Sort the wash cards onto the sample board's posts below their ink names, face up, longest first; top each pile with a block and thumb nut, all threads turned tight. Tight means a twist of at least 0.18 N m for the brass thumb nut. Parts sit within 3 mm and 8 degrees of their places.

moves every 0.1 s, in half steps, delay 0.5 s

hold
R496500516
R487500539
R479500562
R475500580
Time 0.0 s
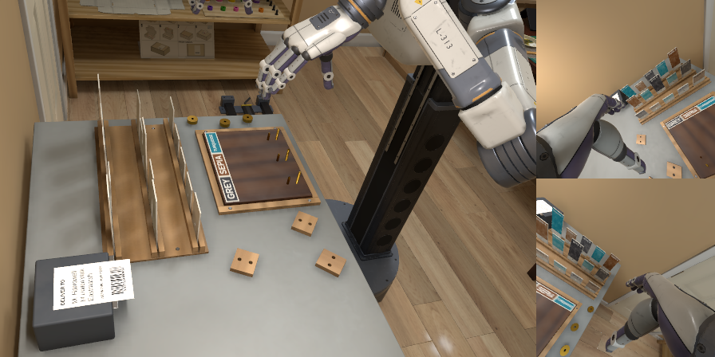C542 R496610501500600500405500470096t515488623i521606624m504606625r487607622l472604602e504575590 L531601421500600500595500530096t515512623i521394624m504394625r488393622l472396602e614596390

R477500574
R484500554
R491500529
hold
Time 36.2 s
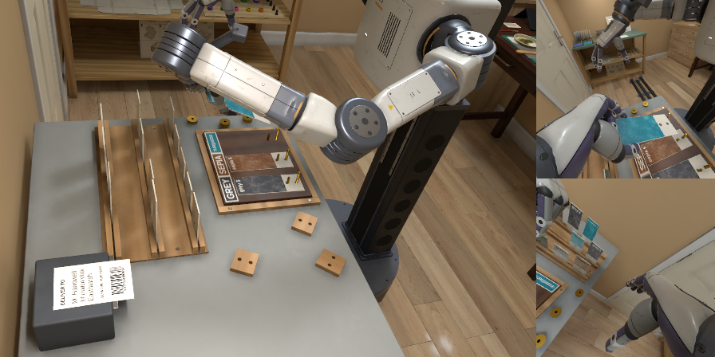C542 R490635521500600500405500470096t515488623i521606624m504606625r487607622l472604602e509601610 L503643463552584516528500404033t515487624i515422626m506455566r490459559l478460553e559625420

L505518509
L502506502
hold
hold
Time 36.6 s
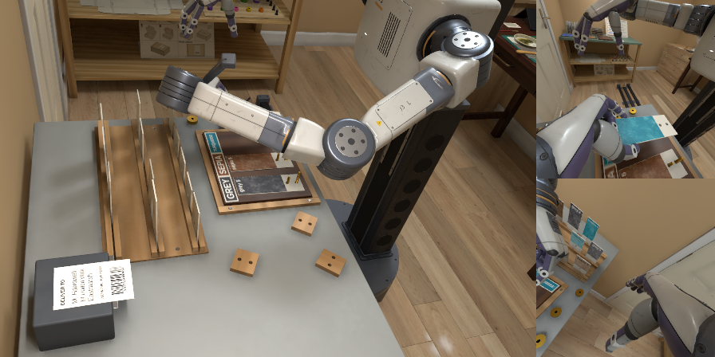C542 R490635521500600500405500470096t515488623i521606624m504606625r487607622l472604602e509601610 L511659475568570520528501404033t515487624i515422626m506455566r490459559l478460553e560636424

L500510500500498502500
L500520500
L500520498500498502500
L500518500
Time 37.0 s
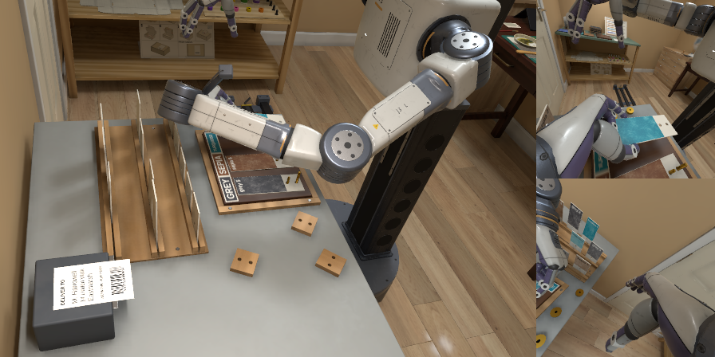C542 R490635520500600500405500470096t515488623i521606624m504606625r487607622l472604602e509601610 L512663477570568521528501404033t515487624i515422626m506455566r490459559l478460553e561637425

L500514500500498500500
L500512498
L500508498
L502506500
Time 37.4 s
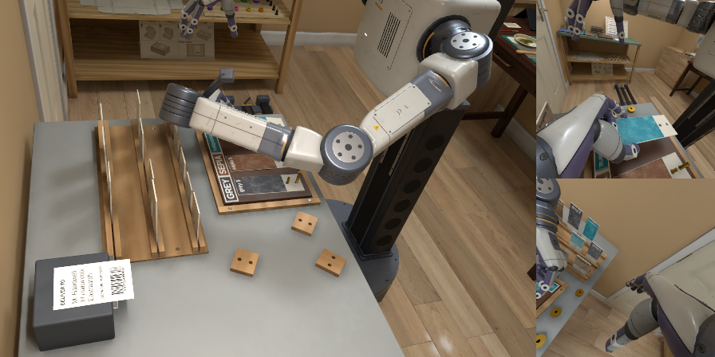C542 R490635520500600500405500470096t515488623i521606624m504606625r487607622l472604602e509601610 L512665477569569522529501404033t515487624i515422626m506455566r490459559l478460553e561638424

L502504502
L500504502
L498510502
L498516500502500498500
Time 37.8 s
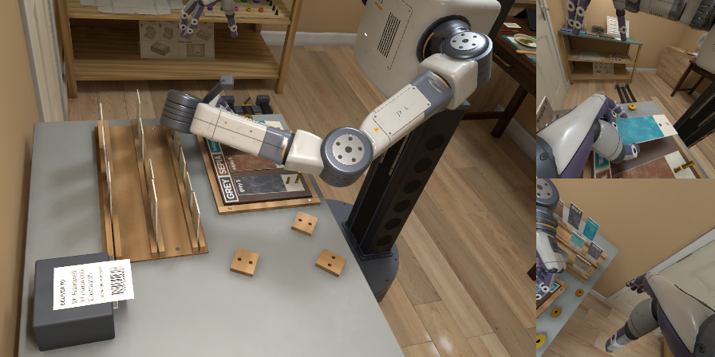C542 R490635521500600500405500470096t515488623i521606624m504606625r487607622l472604602e509601610 L512668477569569522530501405033t515487624i515422626m506455566r490459559l478460553e562640425

L500524498
L500528498
L500528500
L500522500
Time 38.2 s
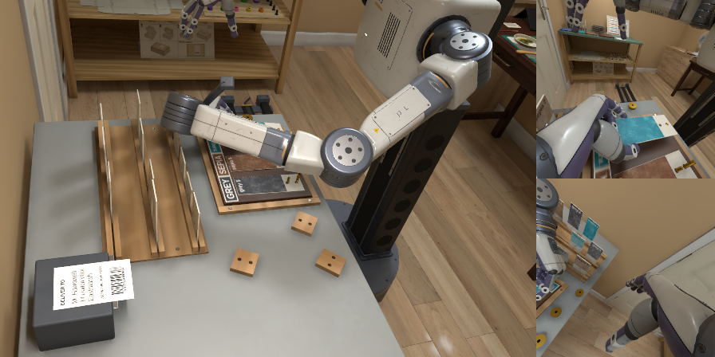C542 R490635520500600500405500470096t515488623i521606624m504606625r487607622l472604602e509601610 L512669477569569522530501405033t515487624i515422626m506455566r490459559l478460553e562640425

L500514500
hold
hold
L500500500
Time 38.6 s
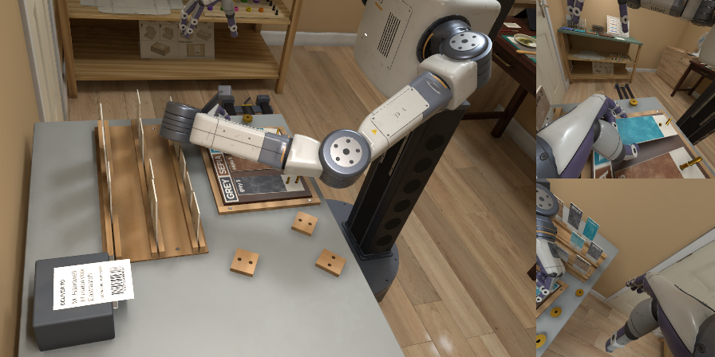C542 R490635520500600500405500470096t515488623i521606624m504606625r487607622l472604602e509601610 L512675477570568523530502405033t515487624i515422626m506455566r490459559l478460553e562642426

L500500500500500498500t500496500i500505500
Lt500499500i500502500
L500500500500500500500t500501500i500499500
L498494498500500502500t500503500i500497500
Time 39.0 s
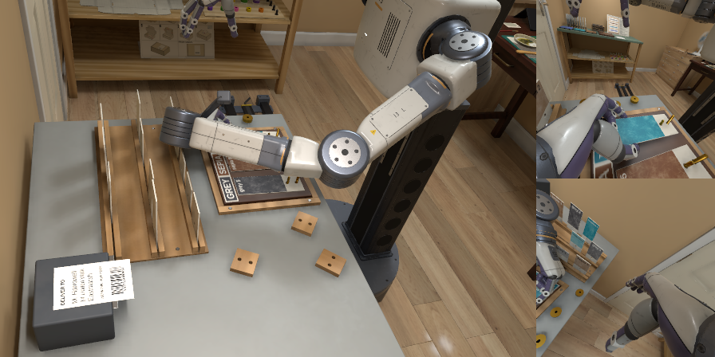C542 R490635520500600500405500470096t515488623i521606624m504606625r487607622l472604602e509601610 L512676477570568523530502404033t515487624i515422626m506455566r490459559l478460553e562643427

L498484498500500504500t500505500i500495500
L498472496497500506500t500505500i500493500m500501504r500500502l500501502
L499464490497500510500t500502500i500495500m500501505r500500503l501501504
L492452461491500525500m500500505r500500504e517464458
L484440428487500545500m500500504l501500504
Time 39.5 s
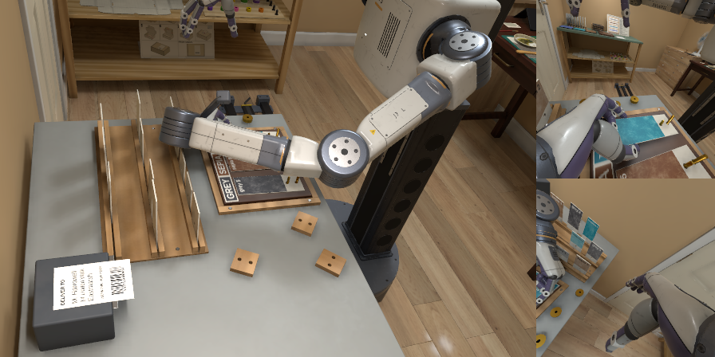C542 R490635520500600500405500470096t515488623i521606624m504606625r487607622l472604602e509601610 L511676477570568523530502404036t515489624i515420626m506455566r490459559l478460553e562643427

L479440403483500558500r500500502l500500502
L480450397481500562500r500500502l500500502
L480460397478500564500m500500501
L479468401478500566500r500501501
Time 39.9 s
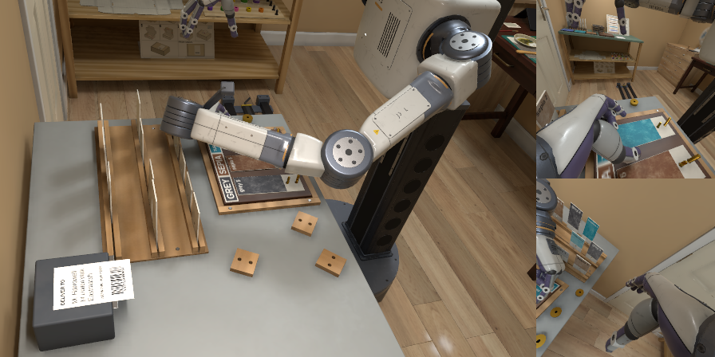C542 R490635521500600500405500470096t515488623i521606624m504606625r487607622l472604602e509601610 L510669473563575520529501404042t515493625i515414626m506456571r490459562l479461557e563639422

L479474401480500566500r500501501
L479478403480500566500
L479484403480500564500e581496459
L478486399478500566500
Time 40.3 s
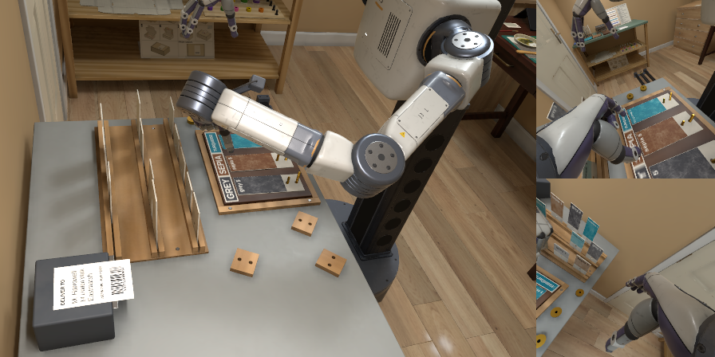C542 R490635520500600500405500470096t515488623i521606624m504606625r487607622l472604602e509601611 L505660455530595511529502404042t515493624i515414626m506457574r490459565l478461559e570632411

L474490394478500566500
L470492394480500564500
L471496402482500554500
L472502414485500545500
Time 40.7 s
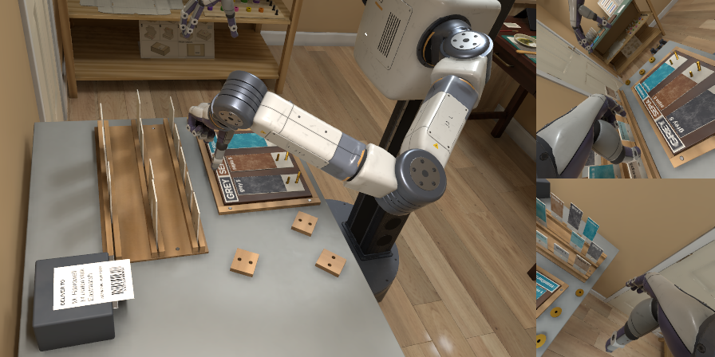C542 R490635520500600500405500470096t515488623i521606624m504606625r487607622l472604602e509601611 L498654431477597495528501404042t515492624i515414626m506456574r490460566l478461560e589629399

L474506443490500531500
L480508463494500519500
L490504485497500510500
L496502496
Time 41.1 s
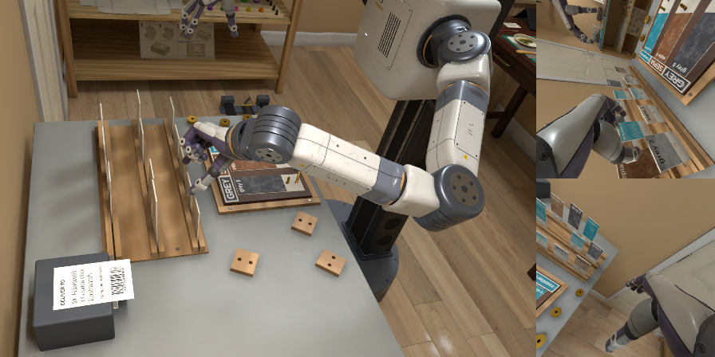C542 R490635520500600500405500470096t515488623i521606624m504606625r487607622l472604602e509601611 L491652412441579483528501404042t515492624i515414626m506456574r490460566l478461560e601631395

hold
hold
hold
L488510497
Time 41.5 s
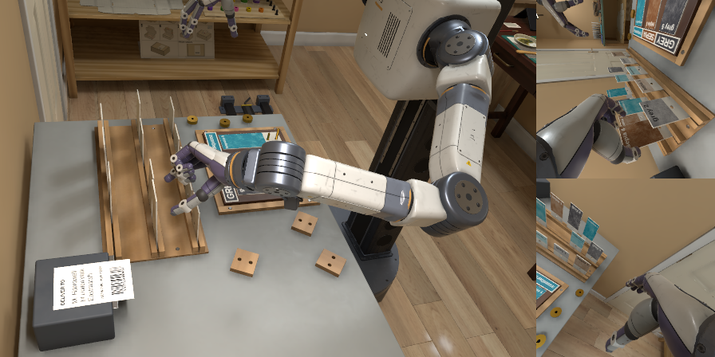C542 R490635520500600500405500470096t515488623i521606624m504606625r487607622l472604602e509601611 L486652400426564479528500404042t515492625i515414626m506456574r490460566l478461560e604634395

L479520493
L473524493
L477520493
L482514496
L488508497
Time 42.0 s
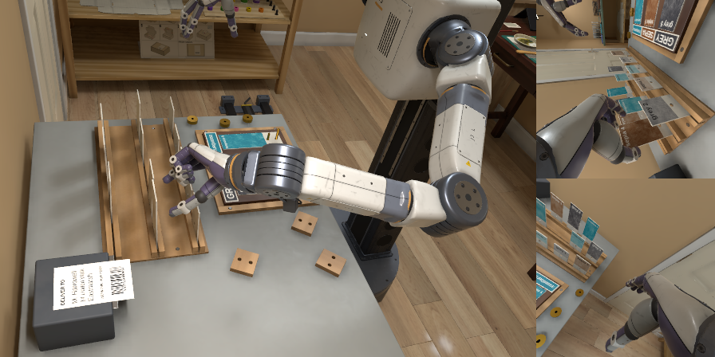C542 R490635520500600500405500470096t515488623i521606624m504606625r487607622l472604602e509601610 L486652400426564479528500404042t515492625i515414626m506456574r490460566l478461560e604635396

L494504497
hold
hold
hold
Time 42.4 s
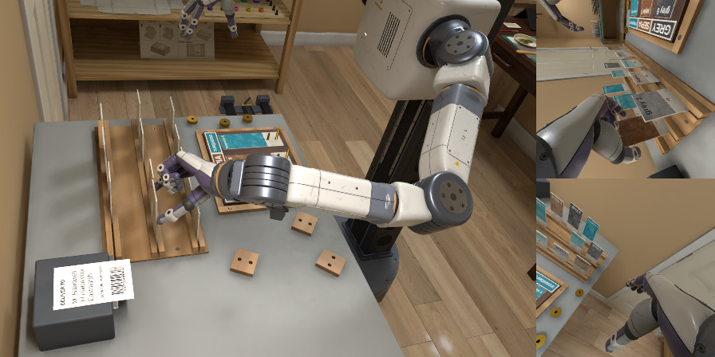C542 R490635520500600500405500470096t515488623i521606624m504606625r487607622l472604602e509601610 L480657399426564479528500404042t515492625i515414626m506456574r490460566l478461560e599637398

Lt500496500i500502500
hold
Lt500496500i500503500
Lt500496500i500503500
Li501503500
Lt500497500i500503500
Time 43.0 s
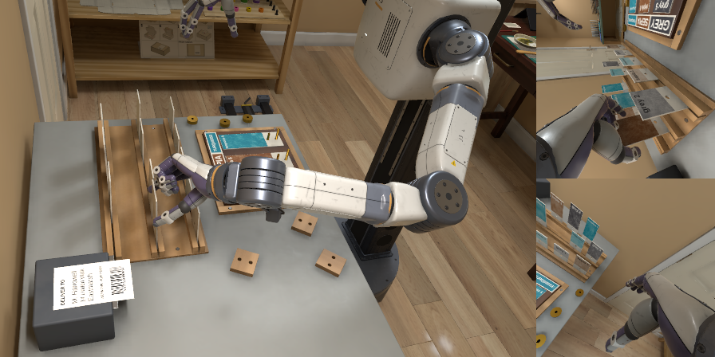C542 R490635520500600500405500470096t515488623i521606624m504606625r487607622l472604602e509601610 L479658398426564479528500404042t515492625i515414626m506456574r490460566l478461560e598637398

Lt500497500i500504500
Lt500501500i500505500
Lt500497500i500503500m500500499l501500499
Lt500494499i500504499m500500497r500500497l501500497
L500498500
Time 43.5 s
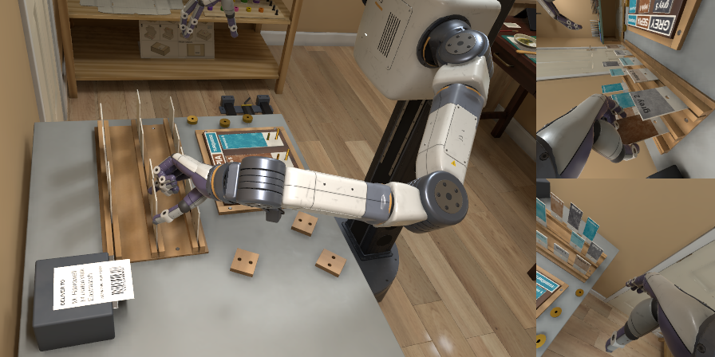C542 R490635520500600500405500470096t515488623i521606624m504606625r487607622l472604602e509601610 L479658398426564479528500404034t515487625i515418626m506456574r490460566l478461560e598637398

L500492500t500493499i501506499m500500497r500500497l500500497
L500484500m500500497r500500497l500500498
L500484500m500500497l500499498
L500488500m500500497r500499498l500499498
hold
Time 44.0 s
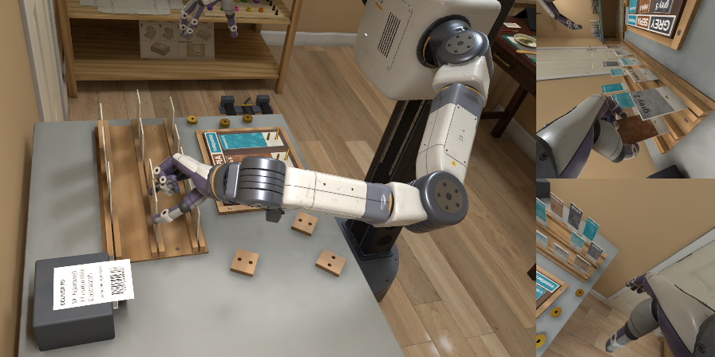C542 R490635520500600500405500470096t515488623i521606624m504606625r487607622l472604602e509601610 L479658398426564479528500404032t515486624i515420625m506456572r490460564l479461558e598637398

L500496500
hold
hold
L500476500500500496500m500499499r500499499
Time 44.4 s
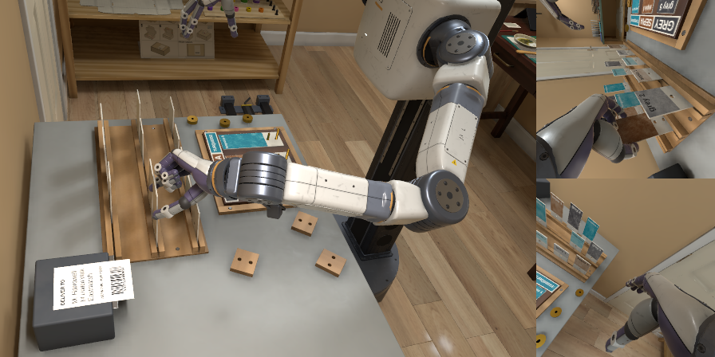C542 R490635521500600500405500470096t515488623i521606624m504606625r487607622l472604602e509601610 L479655398426564479528500404032t515485624i515420625m506456568r490460560l478460555e598636398

L500448502503500490500e483464492
L505412511509500475500
L513394524513500461500
L529402548514500451500
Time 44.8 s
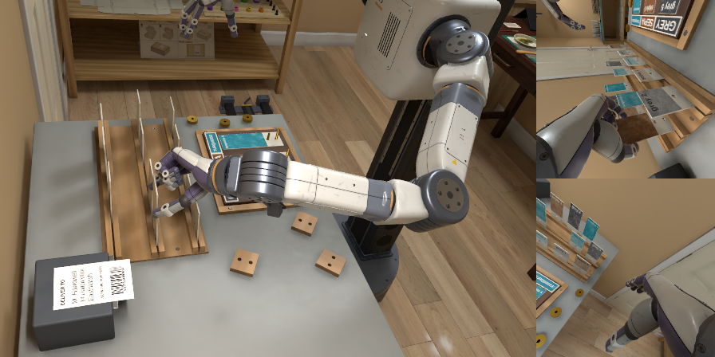C542 R490635520500600500405500470096t515488623i521606624m504606625r487607622l472604602e509601610 L479654398426564479528500404032t515485624i515420625m506456567r490459560l478460554e598636398

L542428571514500447500
L551464582516498446500
L554496587516498446500
L553522583516500446500
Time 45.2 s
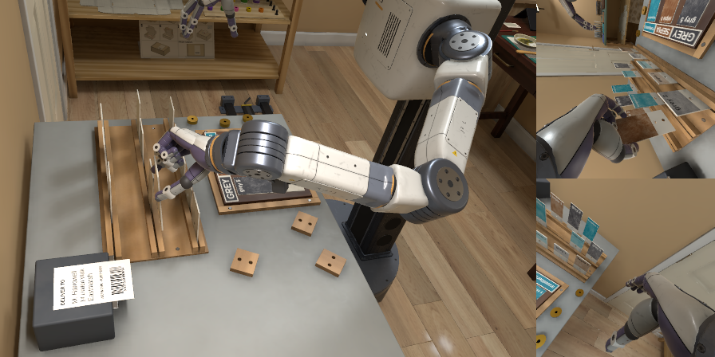C542 R490635520500600500405500470096t515488623i521606624m504606625r487607622l472604602e509601610 L481639401437576482528501404032t515485624i515420625m506455566r490458559l478460554e591626397

L549534580518500446500
L547544578518500446500e478510514
L545548578518500446500
L546556576516498446500
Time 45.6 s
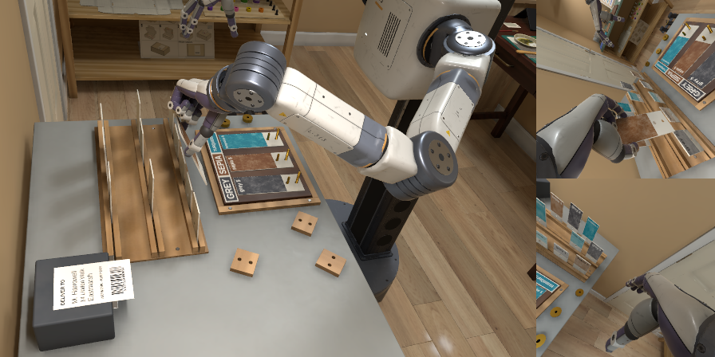C542 R490635521500600500405500470096t515488623i521606624m504606625r487607622l472604602e509601610 L492630417470595491529500404032t515485624i515420625m506455566r490458559l478460554e583617399

L546562576516498446500
L546568574518500448500
L546574576518500448500
L542574569515500453500
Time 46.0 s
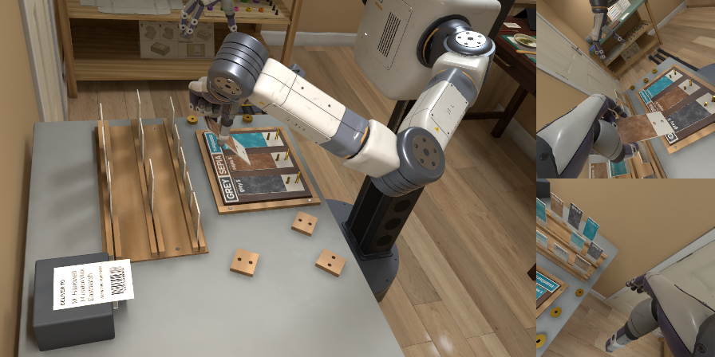C542 R490635521500600500405500470096t515488623i521606624m504606625r487607622l472604602e509601610 L504639434509600503529500404032t515485624i515420625m506455566r490458559l478460554e579620402

L537568559513498461500
L526554539507498475500
L515540524504500484500e501518508
L505518511503500492500
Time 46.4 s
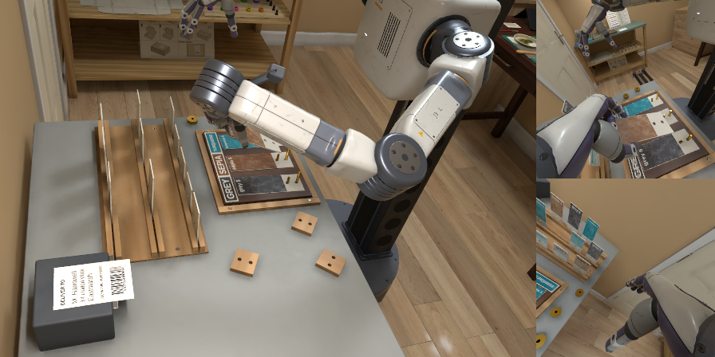C542 R490635521500600500405500470096t515488623i521606624m504606625r487607622l472604602e509601610 L514650448541590513530500404032t515485624i515420625m506455566r490458559l478460554e576626405

hold
hold
hold
L502512498502500504500
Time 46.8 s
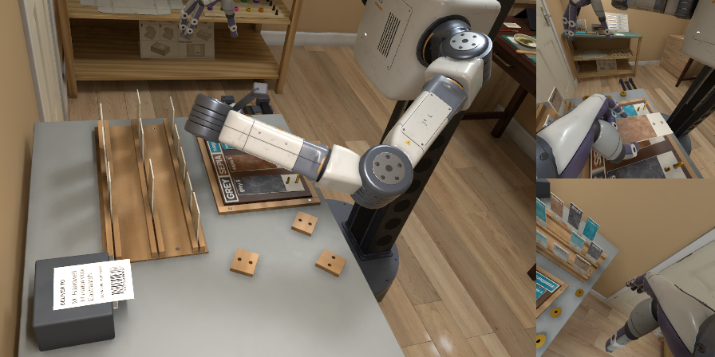C542 R490635520500600500405500470096t515488623i521606624m504606625r487607622l472604602e509601610 L522663459562576519530499405032t515485624i515420625m506455566r490458559l478460554e575636410

L502522498501500506500
L502522498
L498514500
L500510500
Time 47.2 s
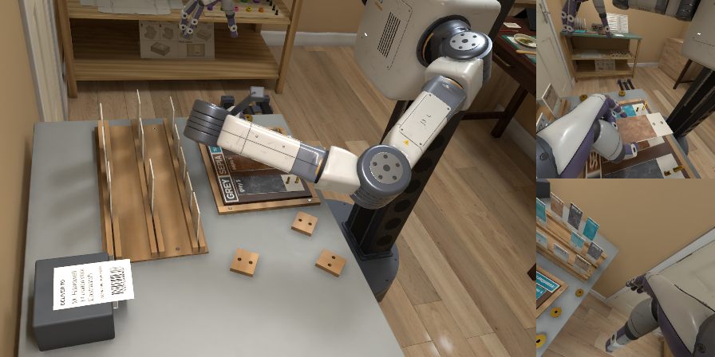C542 R490635520500600500405500470096t515488623i521606624m504606625r487607622l472604602e509601610 L522664460564575520530500405032t515485624i515420625m506455566r490458559l478460554e575636410

L502506502
L502504502
L498504502
L498510500500500498500t502494500i500506500
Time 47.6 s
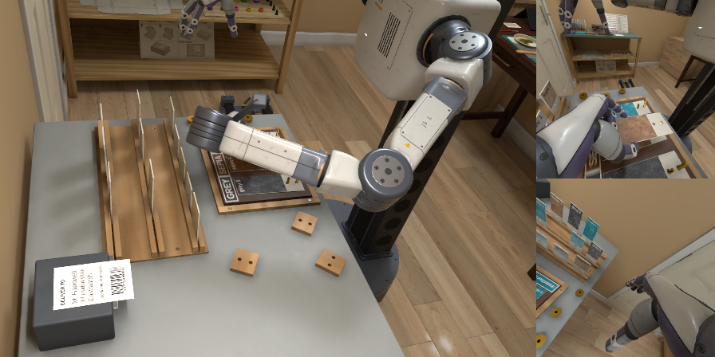C542 R490635520500600500405500470096t515488623i521606624m504606625r487607622l472604602e509601610 L522668459562576520530501405032t515485624i515420625m506455566r490458559l478460554e576638410

L500516498500500496500
L500522498
L500526500502500498500
L498526500502500498500
